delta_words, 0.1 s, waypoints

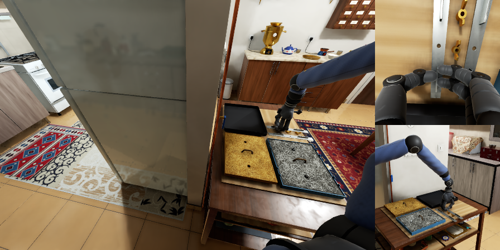R 627 638 725, -1 100 -1, -21 -1 -98, 0, tips 0 -12 158, 15 9 159, -15 9 159. Base. Camera 655, 0 64 77, 100 1 0

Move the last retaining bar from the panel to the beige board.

R right 0 tipaway 0 open 6t500495500i500505500m500505500 B500500500
